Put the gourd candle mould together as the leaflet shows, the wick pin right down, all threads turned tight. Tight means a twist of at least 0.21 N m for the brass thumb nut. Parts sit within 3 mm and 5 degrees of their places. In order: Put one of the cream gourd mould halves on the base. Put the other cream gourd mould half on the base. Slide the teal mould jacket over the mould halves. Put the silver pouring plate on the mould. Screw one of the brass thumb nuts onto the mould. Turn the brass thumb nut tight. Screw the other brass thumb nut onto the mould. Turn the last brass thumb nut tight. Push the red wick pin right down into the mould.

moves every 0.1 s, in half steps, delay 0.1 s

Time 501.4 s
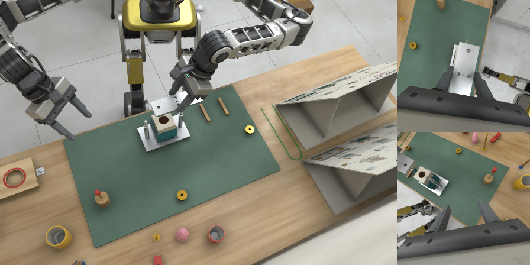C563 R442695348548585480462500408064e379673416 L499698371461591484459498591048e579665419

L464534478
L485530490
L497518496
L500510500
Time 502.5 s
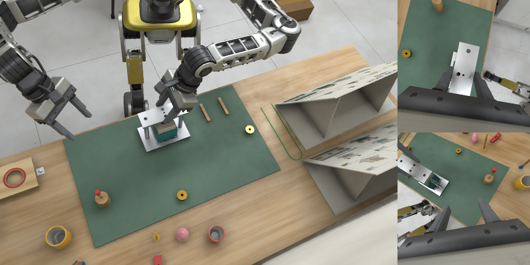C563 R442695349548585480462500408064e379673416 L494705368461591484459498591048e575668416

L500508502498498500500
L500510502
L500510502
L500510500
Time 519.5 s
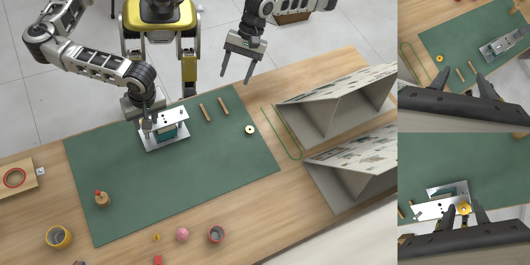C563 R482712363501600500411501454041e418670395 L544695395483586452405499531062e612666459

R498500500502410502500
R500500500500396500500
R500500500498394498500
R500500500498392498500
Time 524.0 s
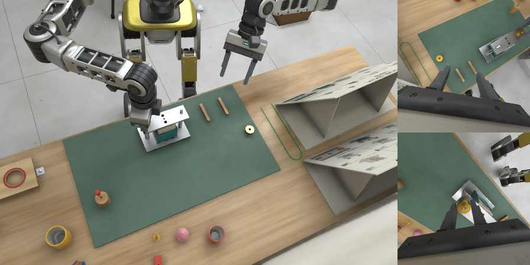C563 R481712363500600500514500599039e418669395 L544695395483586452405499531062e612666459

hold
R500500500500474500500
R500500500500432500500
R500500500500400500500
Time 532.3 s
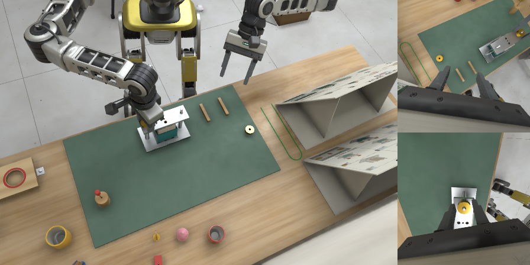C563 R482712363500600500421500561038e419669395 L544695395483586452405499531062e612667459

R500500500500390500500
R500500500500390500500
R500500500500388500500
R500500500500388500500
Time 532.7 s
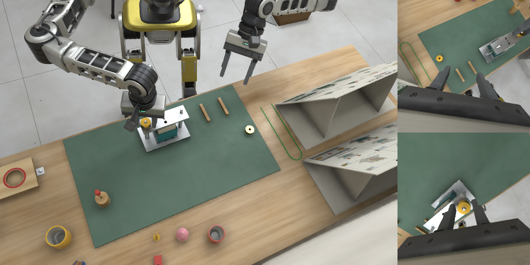C563 R482712363500600501401500485038e419670395 L544695395483586452405499531062e612667459

R500500500500388500500
R500500500500388498500
R500500500500390498500
R500500500500390500500
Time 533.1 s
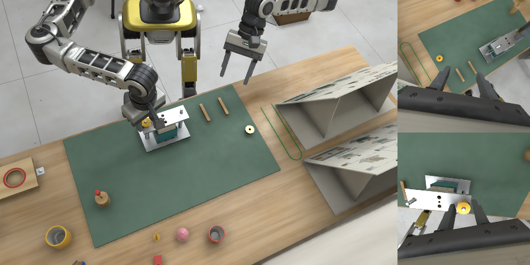C563 R482712363500600501444501417038e419670395 L544695395483586452405499531062e612667459

R500500500500388500500
R500500500500388498500
R500502500500388498500
R500502500500388500500
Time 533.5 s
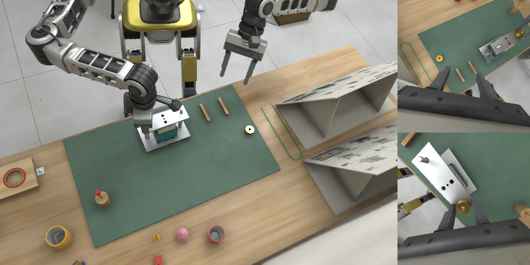C563 R482712363500600501522501403038e419671395 L544695395483586452405499531062e612667459

R500500500500388500500
R500498500500390500500
R500500500500390498500
R500500500500388498500
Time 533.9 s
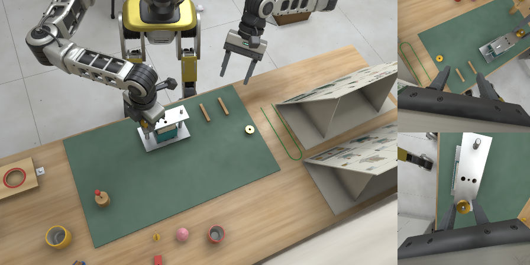C563 R482712363500600501586501450038e419671395 L544695395483586452405499531062e612667459

R500500500500388500500
R500500500500388500500
R500500500500388500500
R500500500500390500500
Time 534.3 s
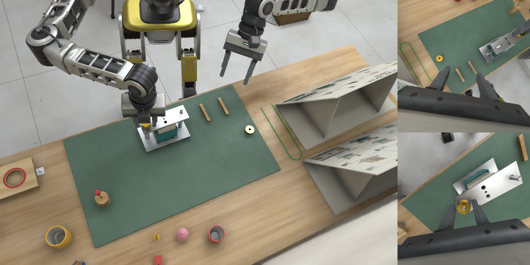C563 R482713363500600501596500529038e419672395 L544695395483586452405499531062e612667459

R500500500500396498500
R500500500500434498500
R500500500500476500500
hold
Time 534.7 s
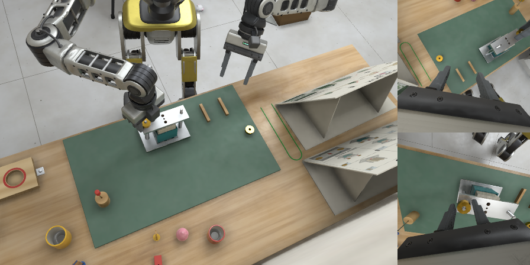C563 R482713363500600501563499578038e419672395 L544695395483586452405499531062e612667459

R500500500500500500462
hold
hold
hold
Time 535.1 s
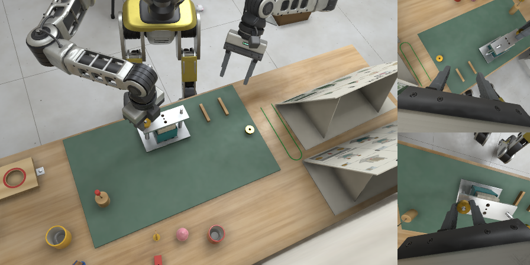C563 R482713363500600501562499578029e419672395 L544695395483586452405499531062e612667459

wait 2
R500500500500546500500
R500500500500592502500
R500500500500610502500
R500500500500610500500
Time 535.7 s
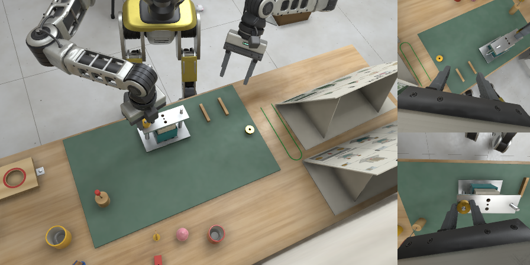C563 R482713363500600501589500545029e419672395 L544695395483586452405499531062e612667459

R500500500500612500500
R500500500500612502500
R500500500500612502500e500492500
R500500500500612502500
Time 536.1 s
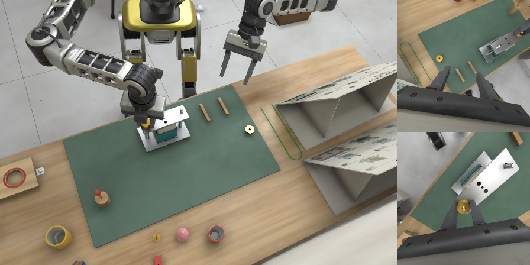C563 R482713363500600501594500466029e419671395 L544695395483586452405499531062e612666459

R500500500500612500500
R500500500500612500500
R500500500500612502500
R500500500500610502500
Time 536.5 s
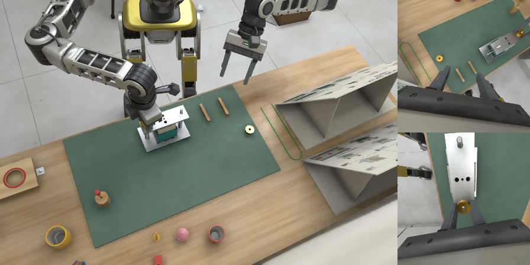C563 R482713363500600501539500408029e418671395 L544695395483586452405499531062e612666459

R500500500500610500500
R500500500500612500500
R500500498500612500500
R500500498500612500500
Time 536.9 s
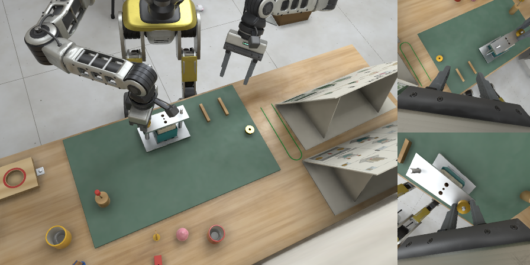C563 R482713363500600500460500409029e418671395 L544695395483586452405499531062e612666459

R500500498500612500500
R500500498500612500500
R500500498500612500500
R500500498500612500500
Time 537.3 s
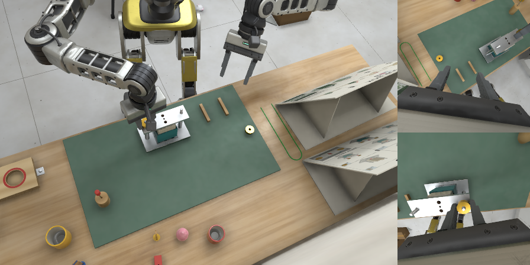C563 R482713363500600500406500467029e418670395 L544695395483586452405499531062e612666459

R500500498500612500500e498490502
R500500498500612500500
R500500498502612500500
R500500498502612500500
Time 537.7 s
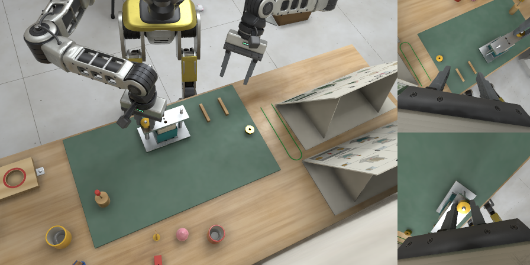C563 R482713363500600500412500547029e418669395 L544695395483586452405499531062e612667459

R500500498500612502500
R500500498500612502500
R500500498500612502500
R500500498500606500500
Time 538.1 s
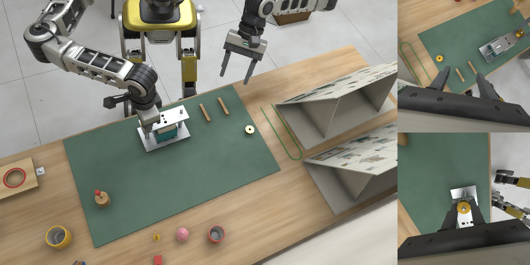C563 R482713363500600501474500597029e418668395 L544695395483586452405499531062e612666459

R500500500500566500500
R500500500500524500500
hold
hold
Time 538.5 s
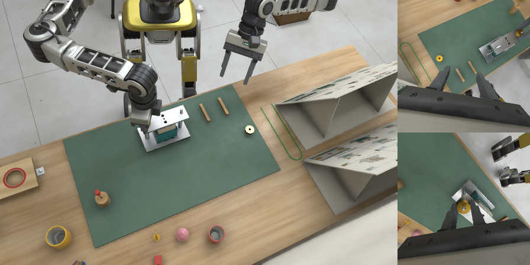C563 R482713363500600500513500599029e418668395 L544695395483586452405499531062e612666459

R500500500500500500510
R500500500500500500509
hold
hold
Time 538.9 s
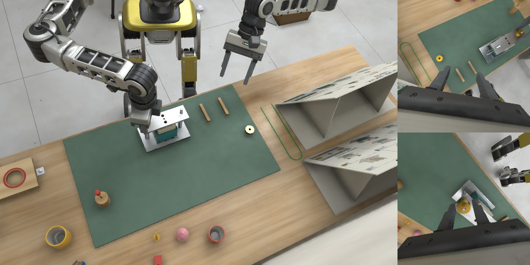C563 R482713363500600500514500599038e418668395 L544695395483586452405499531062e612666459

R500500500500492500500
R500500500500454500500
R500500500500414500500
R500500500500394500500
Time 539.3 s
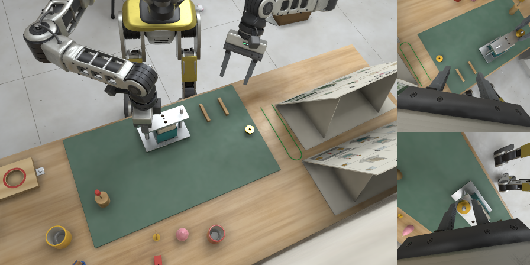C563 R482713363500600500481500598038e418669395 L544695395483586452405499531062e612667459

R500500500500390500500
R500500500500388500500
R500500500500388500500
R500500500500388500500
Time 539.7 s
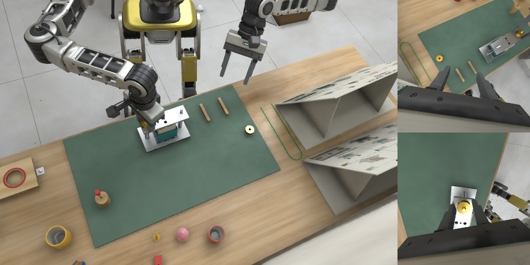C563 R482713363500600501416499554038e419669395 L544695395483586452405499531062e612667459

R500500500500388498500
R500500500500388498500
R500500498500390500500
R500500500500390500500
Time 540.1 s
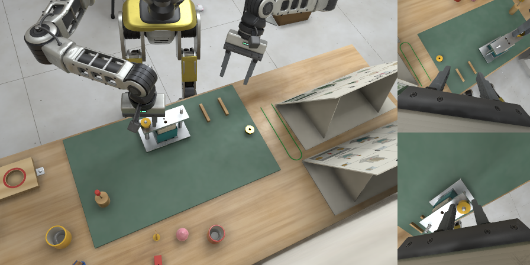C563 R482713363500600501403500475038e419670395 L544695395483586452405499531062e612667459

R500500500500388500500
R498500500500388498500
R500500500500388498500
R500500500500388500500
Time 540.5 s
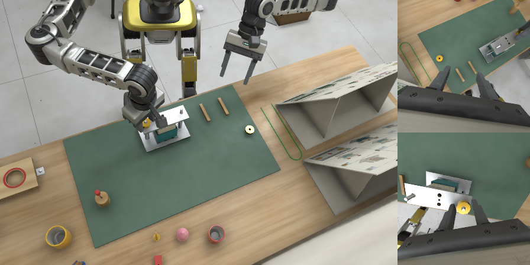C563 R482713363500600501452501412038e419670395 L544695395483586452405499531062e612667459

R500500500500388500500
R500500500500390498500
R500500500500390498500
R500500500500388500500
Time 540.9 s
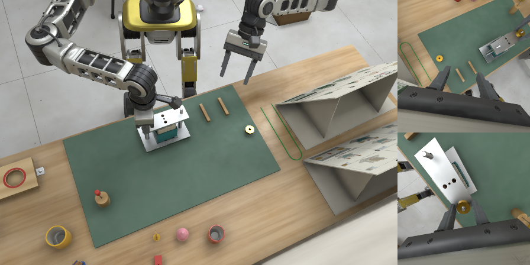C563 R482713363500600501531501405038e419671395 L544695395483586452405499531062e612667459

R500500500500388500500
R500500500500388500500
R500500500500388498500
R500500500500388498500
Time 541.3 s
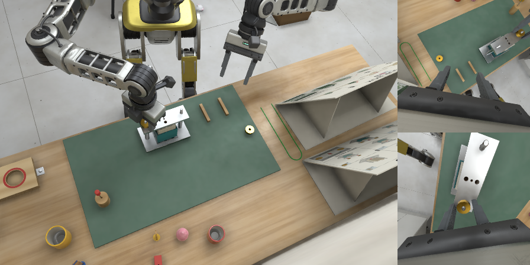C563 R482713363500600501591500459038e419671395 L544695395483586452405499531062e612666459

R500500500500390500500
R500500500500390500500
R500500500500388500500
R500500500500388498500
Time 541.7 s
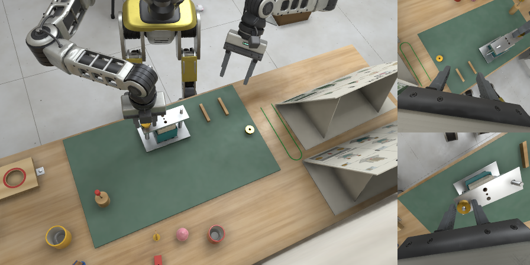C563 R481713363500600501592500538038e419671395 L544695395483586452405499531062e612667459

R500500500500396498500
R500500500500434500500
hold
R500500500500496500500
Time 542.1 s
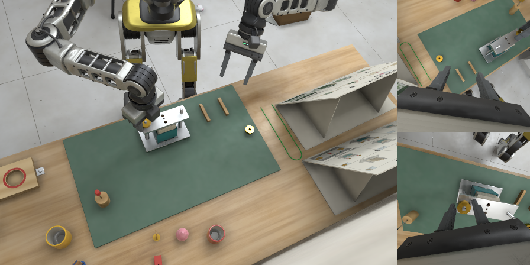C563 R482713363500600501563499578038e419672395 L544695395483586452405499531062e612667459

R500500500500500500462
hold
hold
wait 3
R500500498500546500500
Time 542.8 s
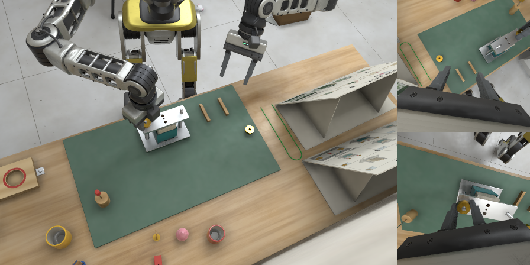C563 R482713363500600501563499578029e419672395 L544695395483586452405499531062e612667459

R500500498500592500500
R500500498498610500500
R500500500500612502500
R500500500500612502500
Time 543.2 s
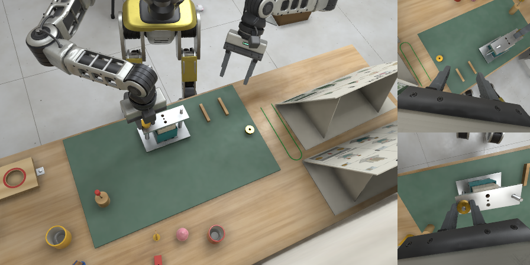C563 R482713363500600501597500526029e419672395 L544695395483586452405499531062e612667459

R500500500500612502500
R500500500500610502500
R500500500500610502500
R500500500500612502500e498492502
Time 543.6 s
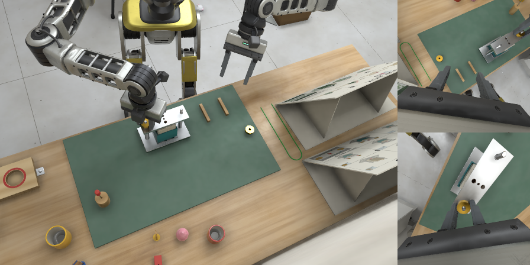C563 R482713363500600501585500448029e419672395 L544695395483586452405499531062e612666459

R500500500500612502500
R500500500500612502500
R500500500500612500500
R500500500500612500500
